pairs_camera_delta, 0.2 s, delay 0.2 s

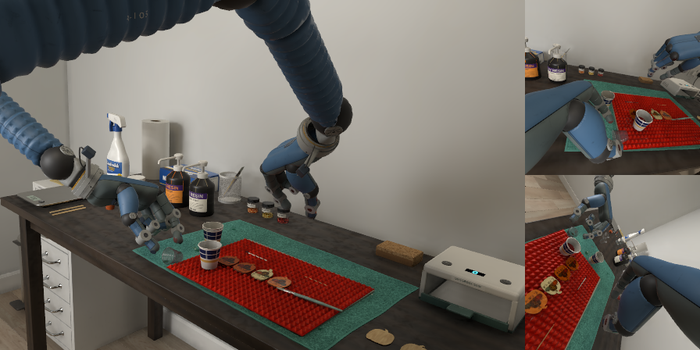R 85 76 1208, 26 76 59, -74 -23 63, 28, tips 26 37 199, 28 112 199, 11 70 120, -18 65 106. L -244 160 1225, 53 82 -22, -58 16 -80, 30, tips 27 -36 197, 27 -115 199, 11 -70 117, -18 -65 104. Camera 1288, 6 -97 -24

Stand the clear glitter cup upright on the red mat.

R: position x=+0 y=+1 z=+0 rotation rx=-0.1 ry=+0.0 rz=-0.1 grip=-1 thumb thumb_x=+0 thumb_y=+0 thumb_z=+0 index index_x=-1 index_y=+0 index_z=+0 middle middle_x=+0 middle_y=+0 middle_z=-1 ring ring_x=+0 ring_y=+0 ring_z=+0 | L: position x=+19 y=+29 z=-8 rotation rx=+0.2 ry=+0.1 rz=-0.4 grip=+3 thumb thumb_x=+0 thumb_y=+2 thumb_z=+0 index index_x=+0 index_y=-1 index_z=+1 middle middle_x=+0 middle_y=+0 middle_z=+3 ring ring_x=+0 ring_y=+0 ring_z=+2
